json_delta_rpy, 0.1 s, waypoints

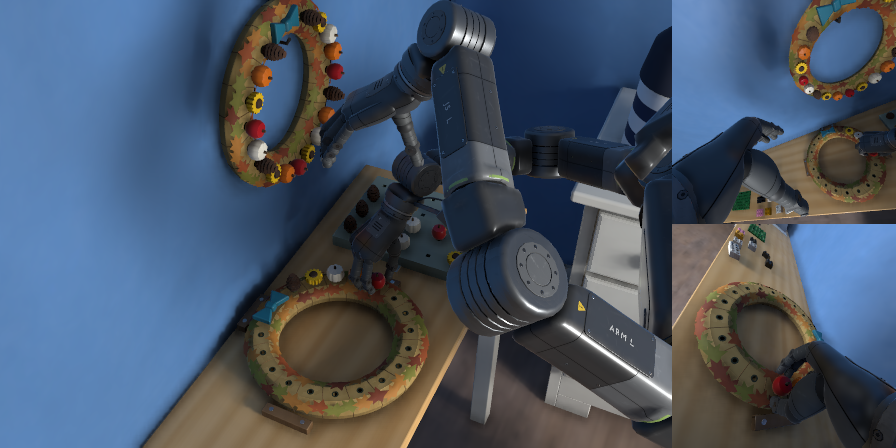R 533 -179 63, 0 0 -100, 64 77 0, 34, tips 15 22 124, 24 70 126, 7 71 125, -10 41 59, -21 40 54. L 500 -13 482, 0 0 -100, -100 0 0, 96, tips 15 12 123, 21 -106 124, 4 -106 125, -13 -107 122, -28 -104 102. Base. Camera 315 853 1139, 21 -72 -66, -97 -23 -5

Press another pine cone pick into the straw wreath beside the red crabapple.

{"right": {"position": {"x": 0.6, "y": 0.0, "z": 0.3}, "rotation": {"roll": -0.1, "pitch": 0.2, "yaw": 0.6}, "thumb": {"thumb_x": 0.2, "thumb_y": 0.1, "thumb_z": 0.0}, "index": {"index_x": -0.1, "index_y": 0.6, "index_z": 0.0}, "middle": {"middle_x": -1.0, "middle_y": -1.2, "middle_z": 0.0}, "ring": {"ring_x": -0.1, "ring_y": 0.1, "ring_z": 2.0}, "little": {"little_x": 0.2, "little_y": -0.4, "little_z": 1.7}}, "left": {"position": {"x": 0.6, "y": 0.1, "z": -0.3}, "rotation": {"roll": -0.1, "pitch": 0.0, "yaw": 0.0}}, "base": {"forward": 0.1, "left": -0.8, "turn_left": 0.0}}
